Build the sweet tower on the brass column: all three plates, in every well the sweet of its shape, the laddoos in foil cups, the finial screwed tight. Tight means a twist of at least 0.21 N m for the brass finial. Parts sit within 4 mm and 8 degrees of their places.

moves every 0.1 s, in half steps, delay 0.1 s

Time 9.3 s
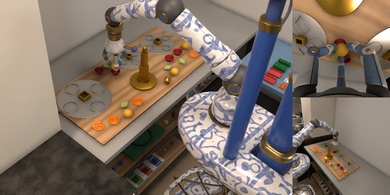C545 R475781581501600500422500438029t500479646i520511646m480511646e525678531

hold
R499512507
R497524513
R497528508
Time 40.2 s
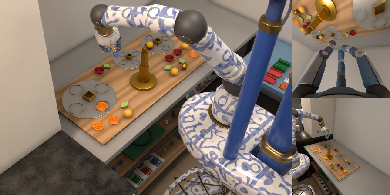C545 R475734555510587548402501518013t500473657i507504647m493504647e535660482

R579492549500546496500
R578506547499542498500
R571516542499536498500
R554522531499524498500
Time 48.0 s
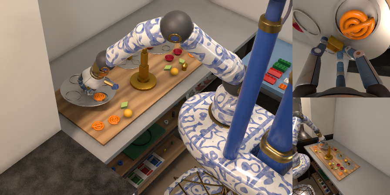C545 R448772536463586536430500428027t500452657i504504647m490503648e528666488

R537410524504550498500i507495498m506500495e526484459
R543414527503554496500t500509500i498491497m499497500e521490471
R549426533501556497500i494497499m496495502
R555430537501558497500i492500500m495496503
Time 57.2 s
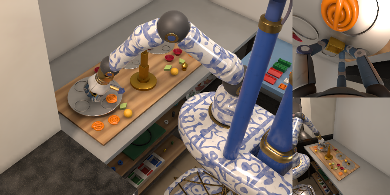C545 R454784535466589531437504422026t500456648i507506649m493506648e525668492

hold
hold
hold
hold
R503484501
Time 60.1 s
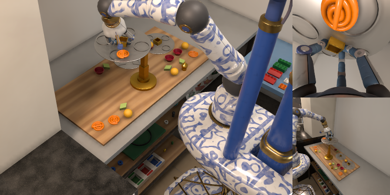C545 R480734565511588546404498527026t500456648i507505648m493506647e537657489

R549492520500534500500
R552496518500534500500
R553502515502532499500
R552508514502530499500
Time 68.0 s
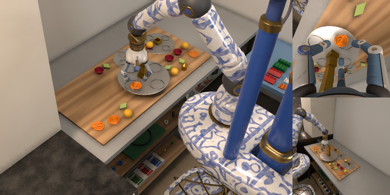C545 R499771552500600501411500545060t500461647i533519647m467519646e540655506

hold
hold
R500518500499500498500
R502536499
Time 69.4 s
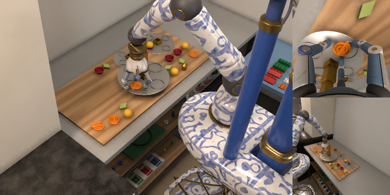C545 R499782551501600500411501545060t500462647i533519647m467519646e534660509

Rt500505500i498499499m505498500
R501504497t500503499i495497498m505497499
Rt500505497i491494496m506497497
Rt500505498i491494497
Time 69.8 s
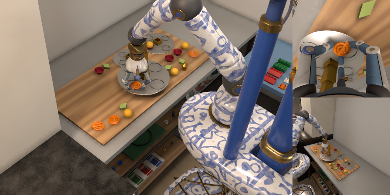C545 R499782551501600500411500545048t500469647i528517646m472516646e534660509

Rt500507498i491494497m508496498
Ri492494498
hold
R500498500
R500490500
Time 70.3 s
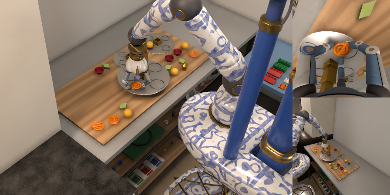C545 R499782551501600500411501545045t500470646i527516646m473515646e534660509

R496480502
R490470507
R482468514
R479480515
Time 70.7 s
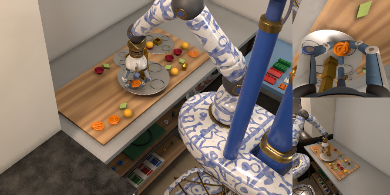C545 R498778552501600500411501545045t500470646i527515646m474515646e536659509

R480494513
R488498508
Ri492493497m506497498
R500500500
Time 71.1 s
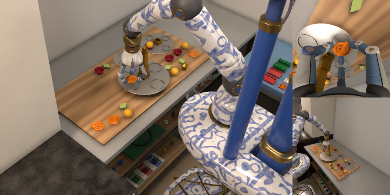C545 R494776555501600500411501545045t500470646i527515646m474515646e535660509

hold
R500500500
hold
R502506499
R502516499
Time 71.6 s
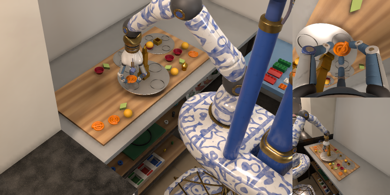C545 R494776555501600500411501545045t500470646i527515646m474515646e535660509

R502522499
R500520500
R500518500e488510499
R502516499
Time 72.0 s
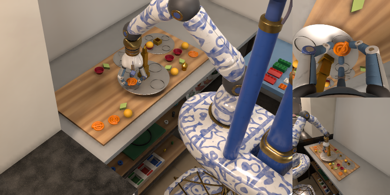C545 R494780554501600500411501545045t500470646i527515646m474515646e533661510

R500510500
hold
R500500500
hold
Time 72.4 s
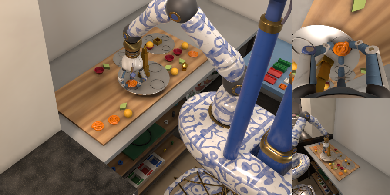C545 R494782554501600500411501545045t500470646i527515646m474515646e531663510

Ri491494497m505496499
Rt500503499i495497498m502498499
Rt500499500i500499500m501500500
Ri501500500m499501500
Rt500499500i502501500m499501500
Rt500498500i502501500m498502500
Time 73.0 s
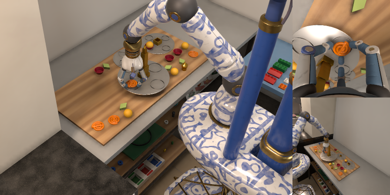C545 R494782554501600500411501545047t500468646i528515646m474515646e532662510

Rt500497500i503502500m497502500
Rt500496500i505503500m497502500
Ri506503501
Ri506503501
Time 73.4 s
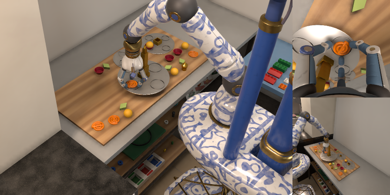C545 R494782554501600500411501545052t500465646i529516646m471517646e532663510

Rt500499500i502501500m498500500
Ri500501500m498500500
Rt500499500i499500500
Ri499500500
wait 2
R497484495
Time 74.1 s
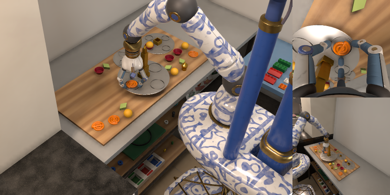C545 R494782554501600500411501545058t500463646i533518647m468518646e531663510

R491468487
R477468460
R458478432
R447488415
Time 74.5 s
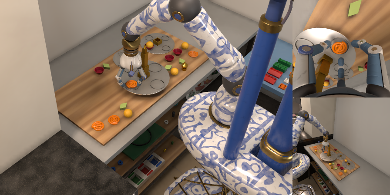C545 R492777550501600500411501545058t500463646i533518647m468518646e534660507

R445496411
R443502408e486512451
R445504407e483516450
R445508407e481520454
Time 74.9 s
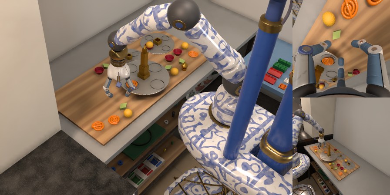C545 R480776531501600500411501545058t500463646i533518647m468518646e531661496

R444510409e480522456
R446514413e479526459
R452516419e479528464
R464518438e484526472
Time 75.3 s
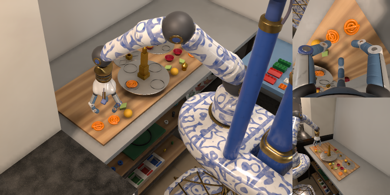C545 R468778512501600501411501545058t500463646i533518647m468518646e527667486

R477518460e487520484
R488510481e492510493
R497502495e497500499
Re501498502
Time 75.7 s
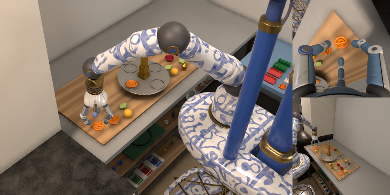C545 R462782502501600500411501545058t500463646i533518647m468518646e524671482

hold
hold
hold
R501516502
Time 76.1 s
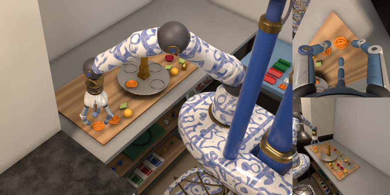C545 R462782502501600500411500545058t500463646i533518647m468518646e524671482

R500534504
R500540504
R501538502
R501530502
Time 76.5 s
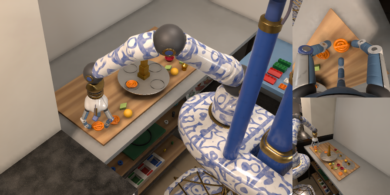C545 R462789502501600500411501545058t500463646i533518647m468518646e522674483

R500520500
R500510500
hold
Rm500501501
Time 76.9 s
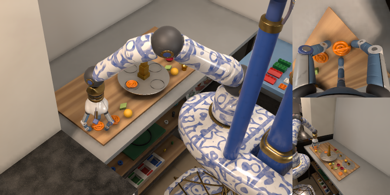C545 R462792503500600500411500545058t500463646i533518646m468518646e520676483

hold
Rt500502500i498500500m502500501
R502508499t500508500i493497500m506497500
R502510499t500511500i490495500m510495500
Rt500510500i490495500
Rt500501499i498499499m502499499
Rt500504498i495496498m503498498
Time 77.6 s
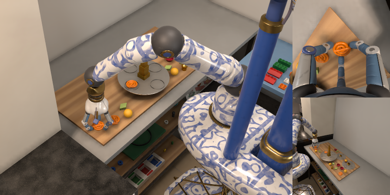C545 R462791503500600500411500545046t500469647i528517647m474515647e520676483

Ri494495497
Rt500507499i492494498m506497499
Ri493494498
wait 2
R505492502
R516476505
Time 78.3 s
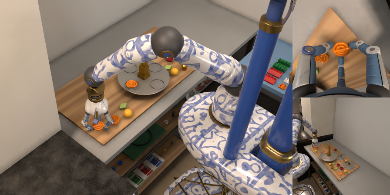C545 R462792502501600500411501545045t500469646i527516646m474515646e520676483

R539458514t500506498i493493498
R563450526
R578456538e552442514
R586466546e552448518
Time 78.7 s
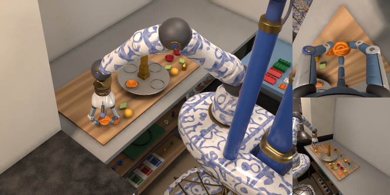C545 R470784506500600500411500545045t500470647i528515646m474515646e527667485

R588474554e552454527
R587480561e548460532
R586484566e542466534
R581486571e539472536
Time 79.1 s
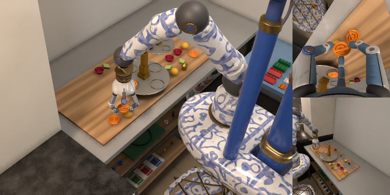C545 R489778517500600500411500545045t500470647i528515646m475515646e538656490

R577490575e534478536
R575492581e528484537
R571494585
R565496588
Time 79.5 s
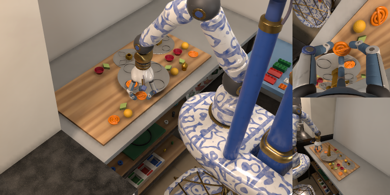C545 R506776532500600499410500545045t500470647i528515646m475515646e546651499

R558500587t500507498m504497499
R549502583
R534508566502500499500
R520510544
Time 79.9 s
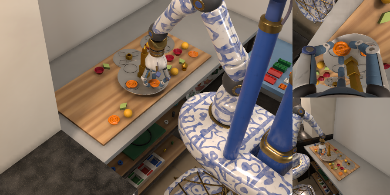C545 R519776551500600499411501545045t500470647i528515646m474515646e549651509

R508508520
R503502505
hold
hold
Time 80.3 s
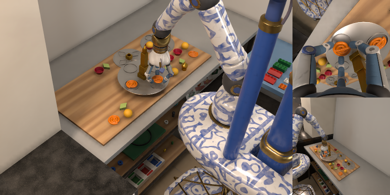C545 R522777557500600500410501544045t500470647i527515646m474515646e548652512

R501512497
R500522496
R498524496m503497499
R499518498
